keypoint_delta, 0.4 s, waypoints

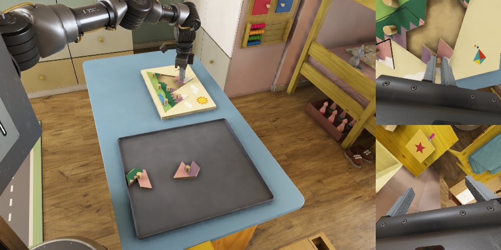R -97 349 -202, 0 100 0, 9 0 100, 110. L 20 691 1015, 0 100 0, 20 0 98, 12. Base. Camera 731, 5 70 72, 100 -6 0

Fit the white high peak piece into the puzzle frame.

R500500500 L503504501498499488502499510 B500500500
